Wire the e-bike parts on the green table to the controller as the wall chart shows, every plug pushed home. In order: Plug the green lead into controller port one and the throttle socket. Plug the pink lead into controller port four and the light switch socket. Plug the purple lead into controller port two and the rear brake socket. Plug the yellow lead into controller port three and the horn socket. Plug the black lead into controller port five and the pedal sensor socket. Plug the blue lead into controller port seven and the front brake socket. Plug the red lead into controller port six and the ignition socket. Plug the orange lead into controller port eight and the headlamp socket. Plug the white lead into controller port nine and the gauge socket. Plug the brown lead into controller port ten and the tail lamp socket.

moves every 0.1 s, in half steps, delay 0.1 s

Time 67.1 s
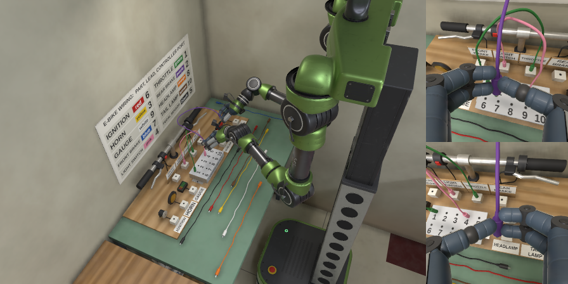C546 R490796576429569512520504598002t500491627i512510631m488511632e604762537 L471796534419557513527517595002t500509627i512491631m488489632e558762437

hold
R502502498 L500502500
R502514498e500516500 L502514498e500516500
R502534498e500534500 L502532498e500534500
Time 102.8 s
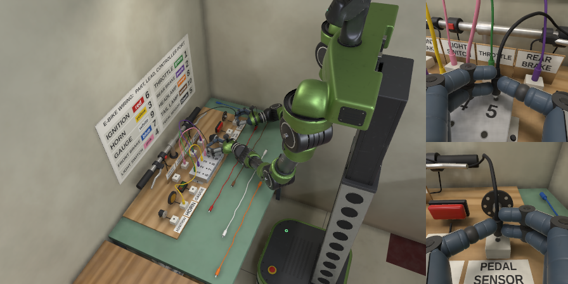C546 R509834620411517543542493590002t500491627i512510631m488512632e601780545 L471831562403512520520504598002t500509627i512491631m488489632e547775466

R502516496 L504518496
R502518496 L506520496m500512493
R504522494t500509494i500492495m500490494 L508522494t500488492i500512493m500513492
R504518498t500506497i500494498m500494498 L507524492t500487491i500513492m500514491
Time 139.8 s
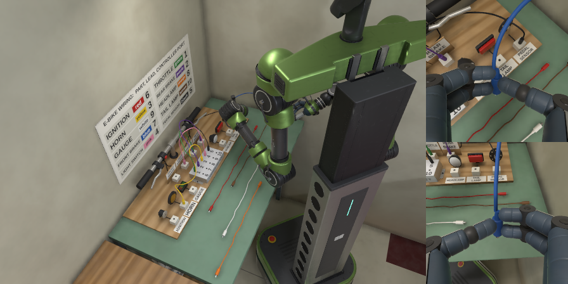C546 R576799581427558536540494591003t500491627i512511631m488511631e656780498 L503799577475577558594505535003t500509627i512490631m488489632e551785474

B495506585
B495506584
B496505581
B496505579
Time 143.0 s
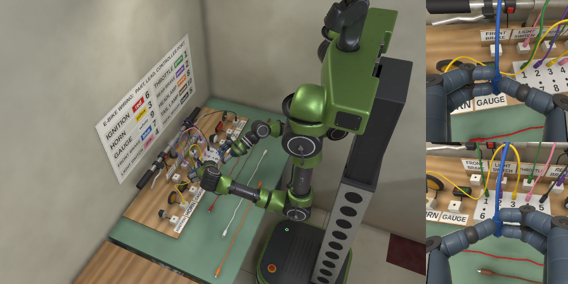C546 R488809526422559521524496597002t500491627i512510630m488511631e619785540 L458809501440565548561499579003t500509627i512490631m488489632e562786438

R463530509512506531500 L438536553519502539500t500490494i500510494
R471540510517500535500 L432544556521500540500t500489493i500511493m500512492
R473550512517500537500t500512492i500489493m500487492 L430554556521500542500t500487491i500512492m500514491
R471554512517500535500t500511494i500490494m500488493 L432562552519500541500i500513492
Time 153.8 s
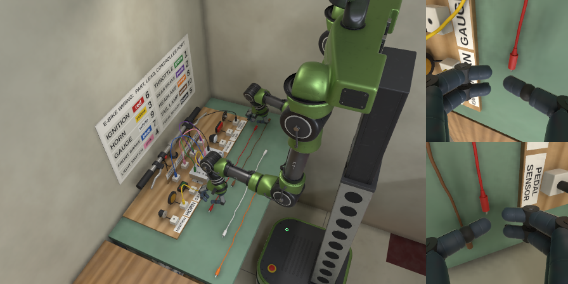C546 R537838611482594530412471538012t500484630i512514631m488514630e597767546 L474838480461592496583533454013t500516630i512486631m488486631e552768443

hold
L502500498
hold
hold
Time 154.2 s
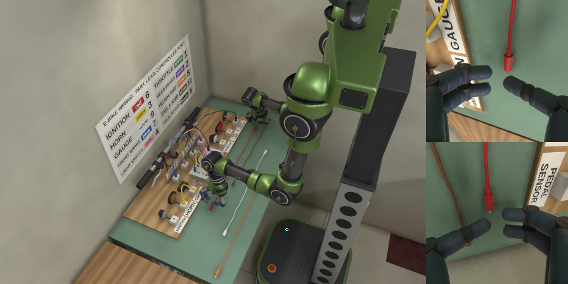C546 R538840612487594533409476533012t500484630i512514631m488514630e596767546 L474840480462592492581529449013t500516630i512486631m488486631e551768444

hold
hold
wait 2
R502510494502502496500 L502510500494496496500
R499520490503506492500 L504522500487492493500
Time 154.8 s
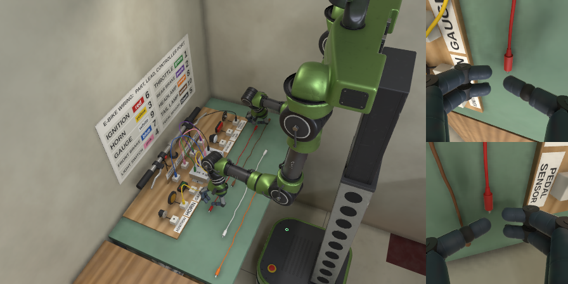C546 R538840612487594533409476533012t500484630i512514631m488514630e596767547 L474840480462592492581529449013t500516630i512486631m488486631e551768444

R497530486505508488500 L506532502483490489500
R497532486507508485500 L508534501483488487500
R499534488503506486500 L506534502487490487500
R500532494499504488500 L504532502491492489500
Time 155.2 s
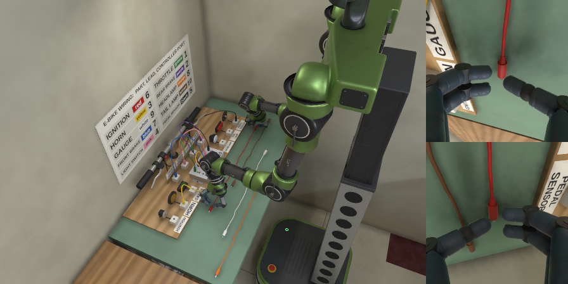C546 R538845610494593535409480536012t500484630i512514631m488514630e593767548 L475844480467593483584521451013t500516630i512486631m488486631e546767448

R500530496497504492500 L504532500495496490500
R502526498 L502528498
R502518498 L502518498
hold
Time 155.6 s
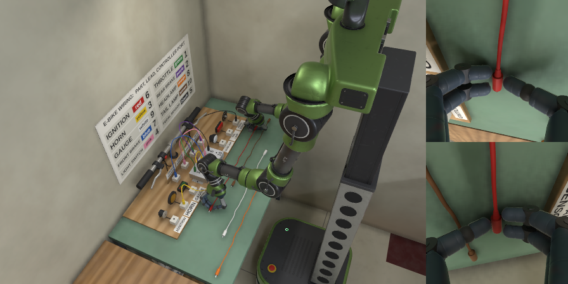C546 R537850609500594535409486538012t500485629i512514631m488514630e588766550 L476850480473594478587514453012t500515629i512486631m488486631e541766452

hold
hold
hold
Rt500504501i500495500m500495500 Lt500496501i500505500m500505500
hold
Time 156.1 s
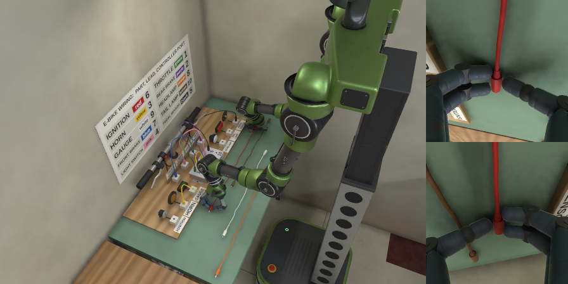C546 R538851609500594535409486538011t500486628i512514631m488514630e588766551 L476850480473594478587514453011t500514628i512486631m488486631e540766452

Ri500495500m500495500 Li500505500m500505500
Rt500501499i500498499m500498498 Lt500501500i500501500m500501499
Rt500509494i500493496m500492495 Lt500495496i500505497m500505496
Rt500515490i500488493m500487492 L502506498t500488492i500509495m500510494
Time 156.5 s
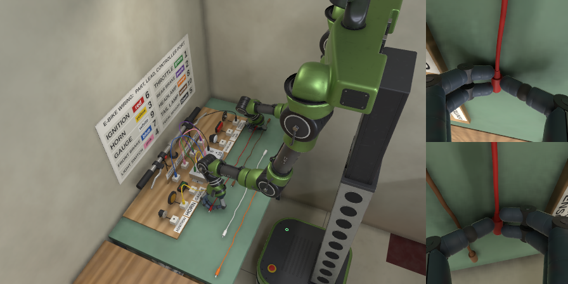C546 R537851609500594535409486538006t500488629i512511630m488512631e588766551 L476850480473594478587514453006t500512629i512489631m488489631e540766452

Rt500516489i500487493m500486492 Lt500484489i500512493m500513492
hold
Rt500513491m500485491 Lt500487492
hold
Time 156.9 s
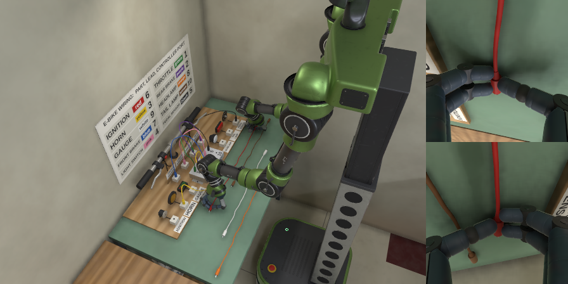C546 R537851609500594535409486538003t500491626i512511630m488512631e588766551 L475851480473594479587514453003t500509626i512489630m488489631e540766452

R504496498500498502500 L504498498500500502500i500513493
R506486498502496506500 L504486498500502506500
R499468486503502512500 L502470494507498509500
R485448467500514520500t500510494i500490495m500488493 L495452488517490513500t500489493i500512493
R470434444494524529500t500509495i500491495m500489494 L489440483527480514500t500492496i500509495m500510494
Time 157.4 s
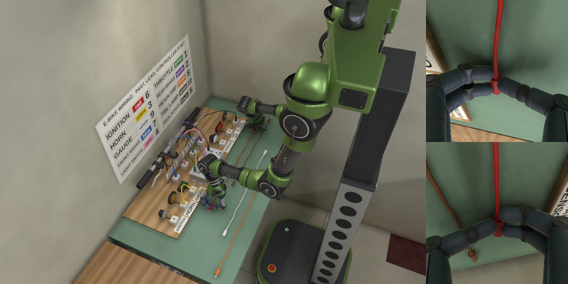C546 R537849609497593536409483538002t500491626i512511630m488512631e591766549 L475849480471593479587517453003t500509626i512489630m488489631e543766450

R460430429493530533500 L484436477533476513500
R456430421491532535500t500510494i500489494m500488493 L482434475535474513500
R451430418491532535500t500512493i500488493m500487492 L480432475535474511500
R451432414491532535500t500513491i500487492m500485491 L478432476533472511500
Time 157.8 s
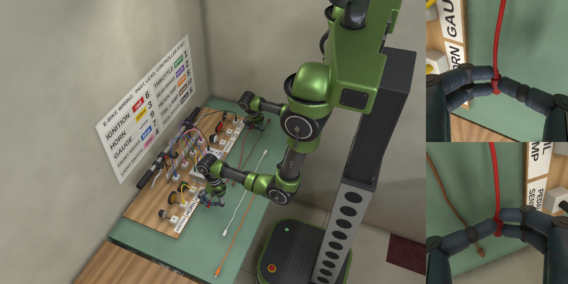C546 R531838599487593534420470551003t500491627i512511631m488512632e597768544 L473839477466594491590530468003t500509626i512489630m488489631e550768444

R449432410489530535500 L476432476533472509500
R446434406489530535500 L478434474535472509500
R446436404489530535500 L476432472535472509500
R444438402491532535500 L476434472535472507500
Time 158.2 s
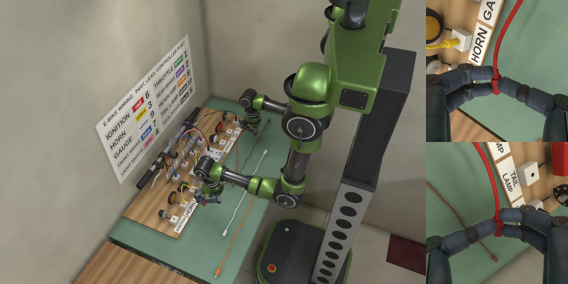C546 R523828586476591533435459565002t500491627i512510630m488512632e603768540 L469829474461592502591538486003t500509626i512489630m488489631e555768440

R444438400491532537500 L474434470535472507500
R442440398489530537500 L472438472535472507500
R442442398489530537500 L472440470535472505500
R440446398489530537500 L472442472535472505500
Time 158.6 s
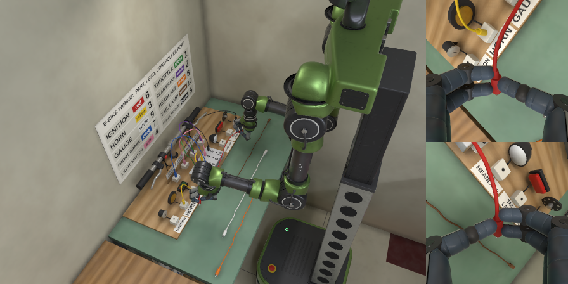C546 R512817568463586535460452578002t500491627i512510630m488512632e608768537 L464817469456588515590543512003t500509626i512489631m488489631e557768439

R442448398489530537500 L472444472535472505500
R440450400489530537500 L472446472533472505500
R442452402489530537500 L472450472533470505500
R442456404489530537500 L472454474532470503500
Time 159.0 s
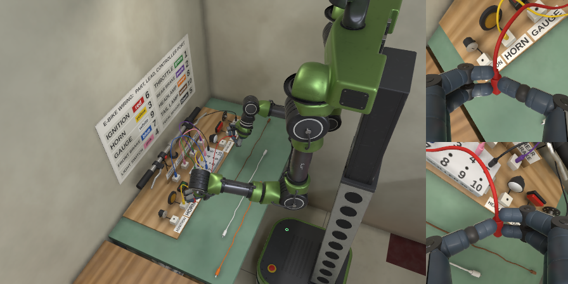C546 R502808552453580538484450585002t500491627i512510630m488512632e611768538 L459808465450583525585540535003t500509626i512489631m488489631e557768439

R442460406487530537500 L472458476534470503500
R443462408487530535500 L472462478534470503500
R443466412487530535500 L472466478535470505500
R445470418487530535500 L474472480533470505500
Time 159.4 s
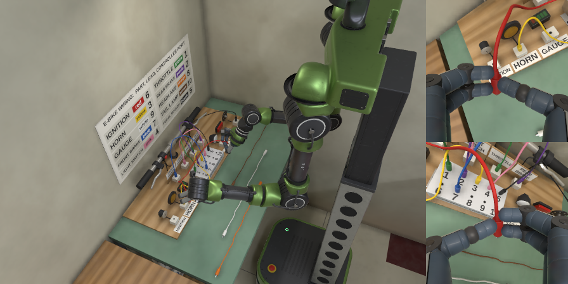C546 R492801537445572542510455589002t500491627i512510630m488512632e609768538 L454800461444577531576533556003t500509626i512489631m488489631e556768439

R450476424487532533500 L474476482533470505500
R452480430487532533500 L477482486533470505500
R455486435484532531500 L477488490533470505500
R458492445484534531500t500510494i500490494m500488493 L479494492535470505500
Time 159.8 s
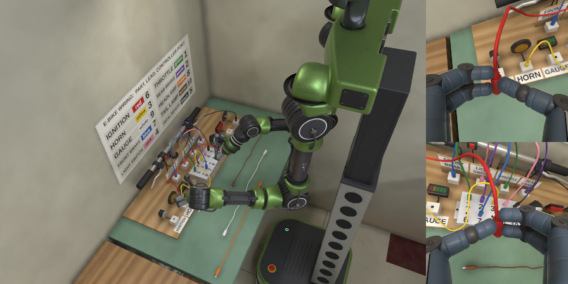C546 R484797525441565547531464588002t500491627i512510630m488512632e603768537 L450796458438570534566524571003t500509626i512489631m488489631e557768439

R462498453484534529500t500509495i500491495m500489493 L481500493535470505500
R469504466484520527500 L482506497529474510500
R481508483486498525500 L484514503523484516500
R490514501488478523500 L485524507516492521500
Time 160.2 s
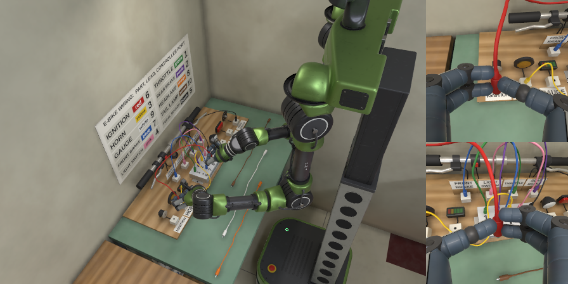C546 R476796516440559554554480582002t500491627i512510631m488512632e598768534 L445796457429561535550509586003t500509626i512489631m488489631e560768439

R495518512490468525500t500510494i500490494 L487532511512498523500
R493522517490470531500t500509495i500491495 L485538511510500523500
R491528517491474535500t500510494i500490494 L485546511510500523500
R489536517493484537500 L483550509510500523500
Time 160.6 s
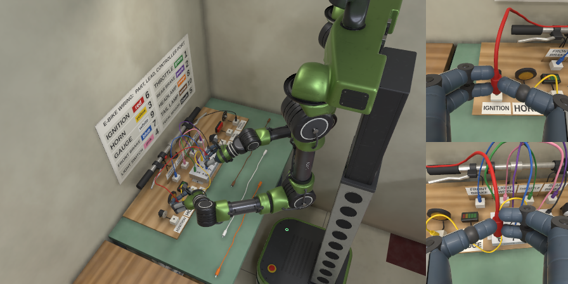C546 R473798515428554543546491588002t500491627i512510631m488512632e604768537 L442800458422550537547507588003t500509626i512489631m488489631e562768440

R487540513495492537500t500509495i500491495 L483552507510500521500
R487540511499500536500 L485548507510500519500
R489532511500506530500 L489540507507500515500
R493530515506512520500 L494532504505498512500
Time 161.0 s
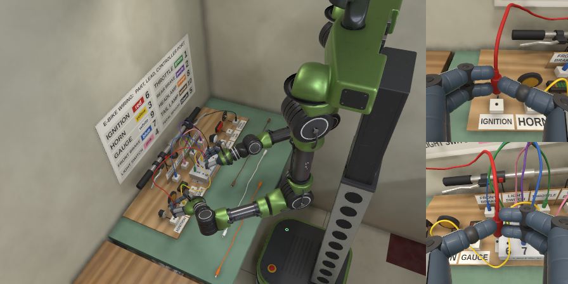C546 R470805517413537533537504593002t500491627i512511631m488512632e607768538 L438809460416536540546508589003t500509626i512489631m488489631e560768439

R497530516507516511500 L496526504505500510500
R497528512507516509500 L496522504505500510500
R492526505509518509500 L492528505505500512500
R488530503515524507500 L489538507507500515500
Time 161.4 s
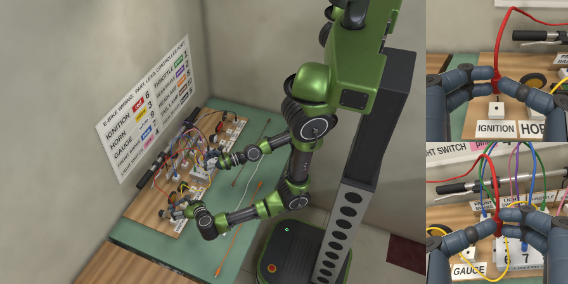C546 R469810520413528541544505590002t500491627i512511631m488512632e604768537 L437814460414529541545508589003t500509626i512489631m488489631e557768439

R488536505520530500500 L487544507507500515500
R489538507524532496500 L489540507505500512500
R491538507521528492500t500510494i500490494 L492532505
R493538509t500511493i500489493m500487492 L494524504
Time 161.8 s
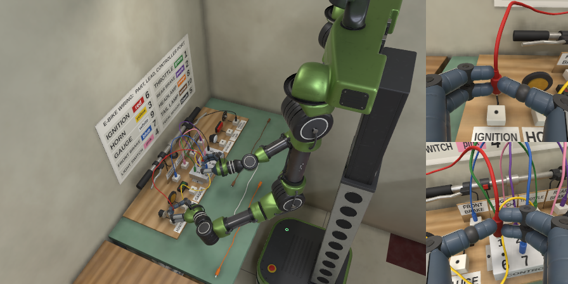C546 R467815521420521556557498582002t500491627i512511631m488512632e595767534 L434820461412521542544508589003t500509626i512489631m488489631e552768437

R495530508t500513491i500488492m500486491 L498516504
Rt500512492i500488493
R500508504t500509495i500491495m500489494
hold
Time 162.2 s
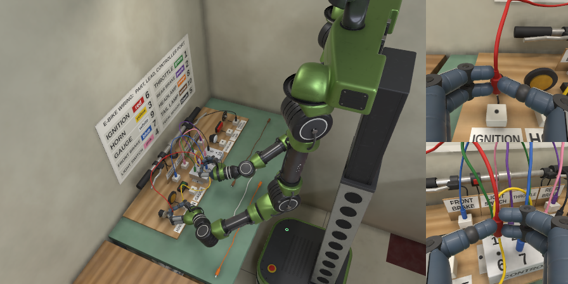C546 R465821522425519563563492578002t500491627i512510631m488512632e588766531 L433824462412520542544508589003t500509626i512489631m488489631e549768437

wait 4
R502498502
hold
L504496502
R504498502
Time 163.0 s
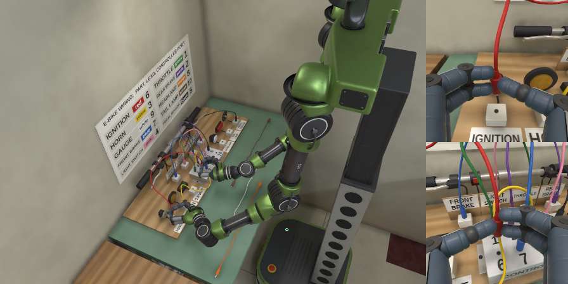C546 R465821522425520563563492578002t500491627i512511631m488511632e588766530 L433824462412520542544508589003t500509626i512489631m488489631e549768437

hold
L502498502
L502498502500500502500
R502500502 L502500502
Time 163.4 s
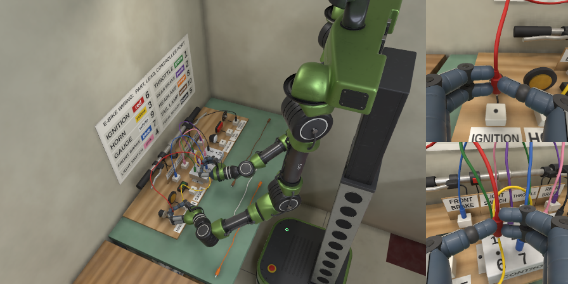C546 R465821523425520563562492578002t500491627i512511631m488511632e588766531 L434824462412520542544508589003t500509626i512489631m488489631e549768437

R502508502e496510498 L502508500e498510500
R502524502e498526498 L502524500e498526500
R502538500e498540498 L502538500e498542500
R502542500e498544498 L502540502e500546500
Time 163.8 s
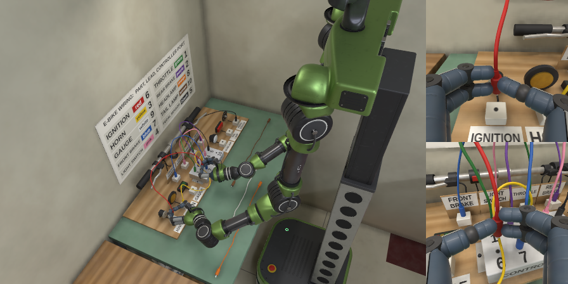C546 R465823523425520563563492578002t500491627i512511631m488511632e588767530 L434826462411519542544508589003t500509626i512489631m488489631e548769437

R502532500e498534500 L502530502e500536500
hold
hold
hold
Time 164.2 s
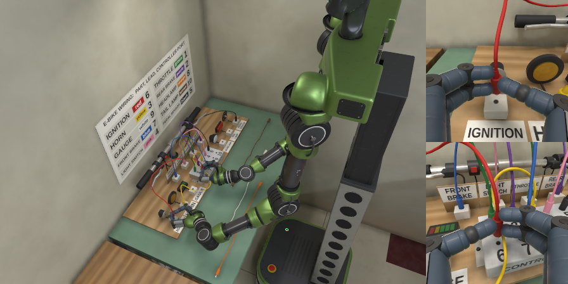C546 R465828523425520563563492578002t500491627i512511631m488511632e588774530 L433831462411519542544508589003t500509626i512489631m488489631e549775437

hold
hold
R502508502502502504500 L502510500498500502500
R502518502505500508500 L502520500496502504500
R502522502 L502526500
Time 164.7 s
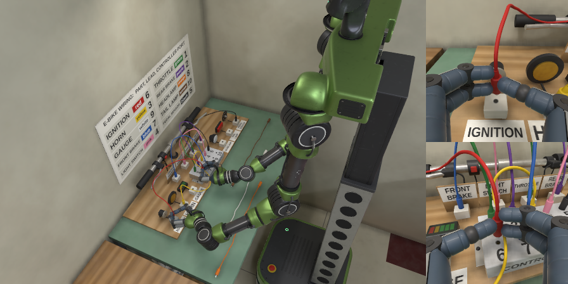C546 R465829523425519563563492578002t500491627i512511631m488511632e588774530 L434831462411519542544508589003t500509626i512489631m488489631e548775437

R502522502 L502524500
R502518502 L502520500
R502518500 L504516500
R506520502t500510494i500490494m500488493 L506518500t500491495i500510494m500511494
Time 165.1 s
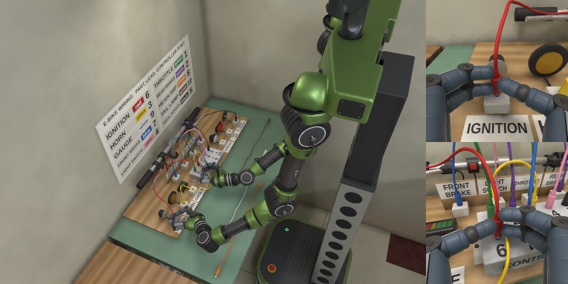C546 R465832523424516563563492577002t500491627i512510631m488511632e584773529 L433835462411518543545511589003t500509626i512489631m488489631e545775436

R506522502t500511493i500489493m500487492 L508522499500500500500t500490494i500511494m500512493
R508526501t500513491i500487492m500486491 L508524499t500488493i500512493m500513492
R508528501m500485491 L508526499t500487492i500513492m500514491
R508526503 L508526501
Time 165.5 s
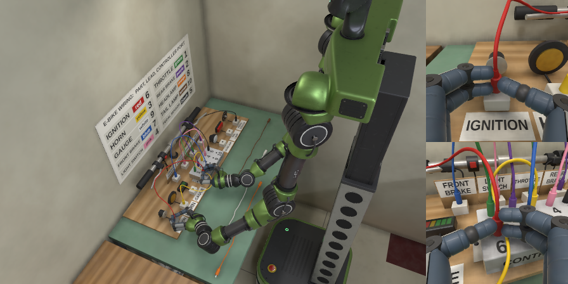C546 R466834523424515563563493577002t500491627i512510630m488512632e582772528 L434837462411517543545511589003t500509626i512489630m488489631e543774436

Rm500485490
hold
hold
L502516502497500490500
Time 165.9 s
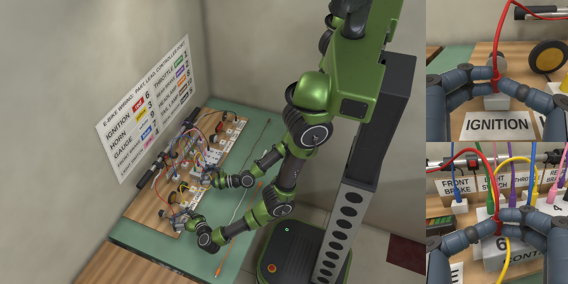C546 R466835523424514563563493577002t500491627i512510630m488511632e580771527 L434837462411516543545511589003t500509626i512489630m488489631e543774436

L498508504495500486500
L500510502495500486500
L502516502
L506522502
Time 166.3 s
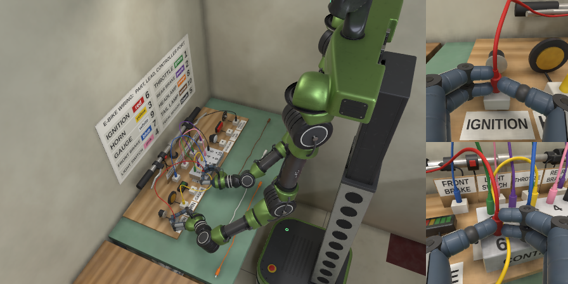C546 R466835523424514563563493577002t500491627i512510630m488511632e581772527 L434837462412521543545511588003t500509626i512489630m488489631e544775436

L508528501
hold
hold
hold
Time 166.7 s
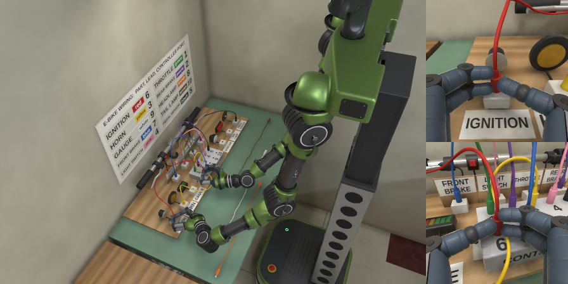C546 R466835523424515563563493577002t500491627i512510630m488511632e581772527 L434838462412522543546511588003t500509626i512489630m488489631e544775436

hold
R506508502t500512492i500489494m500487491 L506510500t500489493i500512493m500513492
R504500502t500505497i500495497m500493495 L504500500t500495497i500506496m500507495
R504498500t500497501i500502499m500500497 L504498500t500503502i500500499m500500498
R508496497t500494502i500504500m500503498 L508494497t500506503i500497500m500497499
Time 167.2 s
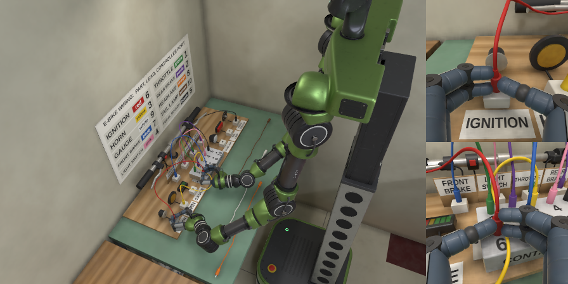C546 R466835523424515563563493577002t500491627i512510630m488511632e582772528 L434838462412523542546511588003t500509626i512489630m488489632e544775436

R517482489498498500500t500493503i500504501 L521476492500500498500t500507503
R527466482496494502500t500494503i500503501m500503500 L535450485498500496500t500506503i500497501m500497500
R529462484492488505500t500498501 L543426483495500490500t500502501i500499500m500499500
R523466488489480507500 L543416483491500483500
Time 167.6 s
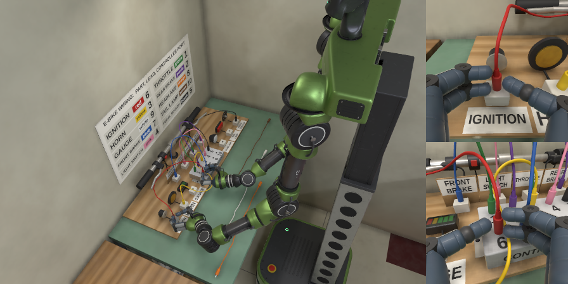C546 R467833521423517562562493578012t500485630i512514631m488514630e586773529 L436835461413524542546510588012t500516629i512486630m488486631e550775437

R517474493484476505500 L543414483488500477500
R512478495484472501500m500499500 L541422481486500473500
R510480495488474497500 L531446486490498481500
R512482497492478495500
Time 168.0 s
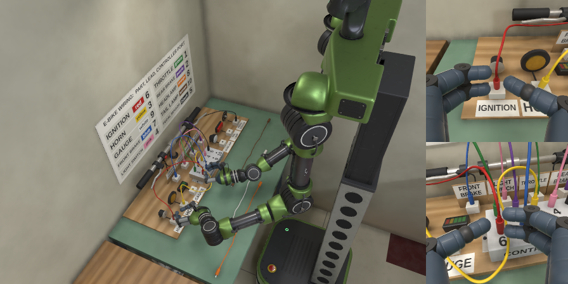C546 R470828519416519551552501585013t500484630i512515631m488515630e596775534 L443822458416537541547510588013t500516630i512486630m488486631e562776440

R512482495494480494500 L510490497498500496500
R512484495495482492500
R514478495499488486500 L502498500
R517468491504496476500
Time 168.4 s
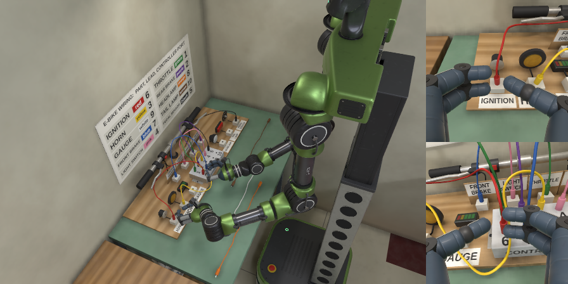C546 R471825518411524539541504591013t500484630i512515631m488514630e602776537 L445818457418542539547510587013t500516630i512486630m488486631e564775440

R521470486508502473500
R519476484508508479500
R515484489507514489500
R509484493506518496500
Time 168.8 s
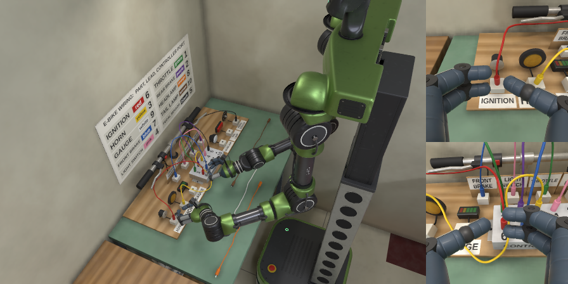C546 R474821516414534539540495592013t500484630i512515631m488514630e606776538 L445818457418542539547510587013t500516630i512486630m488486631e564775440

R508484493506518498500
R506488496504514500500
hold
hold
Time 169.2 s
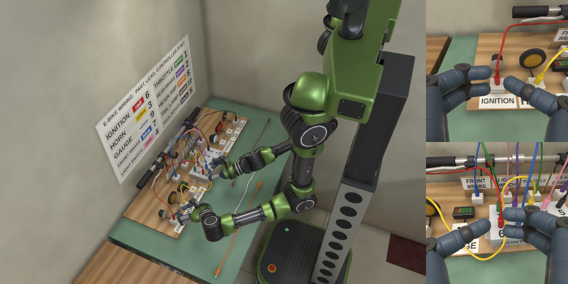C546 R475819515419535547547491588013t500484630i512515631m488514630e605776538 L445818457418542539547510587013t500516630i512486630m488486631e564775440

hold
hold
R502498500
R502490500e500492500 L502490500e500492500
R502474500e500476500 L502474500e500476500
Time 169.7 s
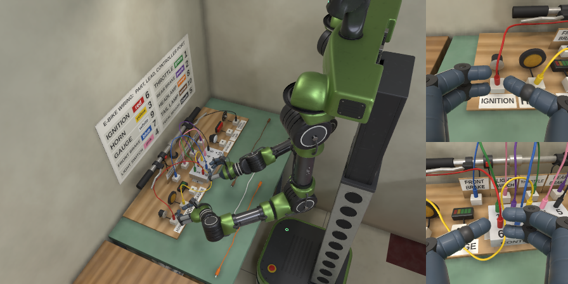C546 R475819515420535549549491587013t500484630i512515631m488514630e605776537 L445818457418542539547510587013t500516630i512486630m488486631e564775440

R502460502e500460500 L502460500e500460500
R502454502e500454500 L502456500e500454500
R502464502e498464500 L504464500e500464500
hold
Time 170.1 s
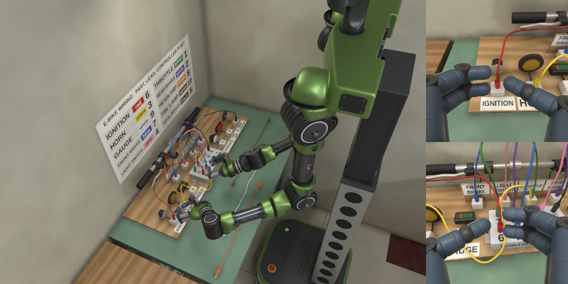C546 R475813515420535549549491587013t500484630i512515631m488514630e605771537 L445813456418542539547510587013t500516630i512486630m488486631e564770440

hold
hold
hold
R520498496505494490500 L517498489490508501500
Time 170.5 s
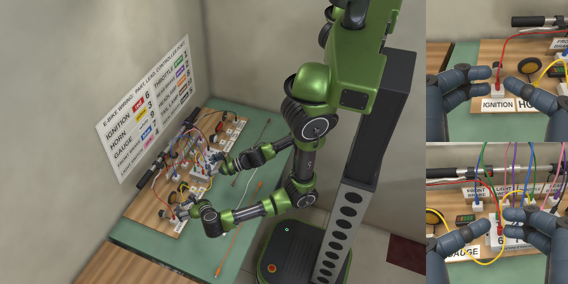C546 R475811515420535549549491587013t500484630i512515631m488514630e604768537 L445811456418542539547510587013t500516630i512486630m488486631e564768440

R536498493510486479500 L532500475480516502500
R553500490514478471500 L545500462472524502500
R561502487515474467500 L551502454466528503500
R565504487517470465500 L552506448462530501500
